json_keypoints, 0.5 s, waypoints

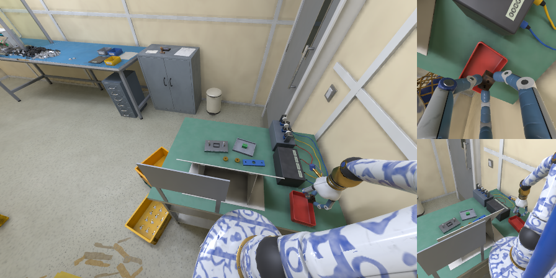R 335 -237 113, 0 0 -100, -5 -100 0, 27, tips 0 -18 144, 22 10 146, -21 10 146. Base. Head 11 49. Camera 16 166 767, 65 13 -75, 20 -98 0
{"arm": {"points": [334.5, -236.9, 232.6, 336.2, -212.9, 112.7, 333.9, -260.1, 112.5], "thumb": [0.0, -17.6, 144.4], "index": [21.5, 10.2, 146.1], "middle": [-21.3, 9.9, 146.3]}, "base": [0.0, 0.0, 0.000], "head": [0.200, 0.849]}

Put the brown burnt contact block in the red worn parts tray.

{"arm": {"points": [319.0, -237.9, 224.0, 320.3, -221.6, 104.0, 317.0, -253.8, 103.9], "thumb": [0.0, -13.7, 142.3], "index": [7.6, 7.0, 141.1], "middle": [-6.3, 6.8, 141.2]}}
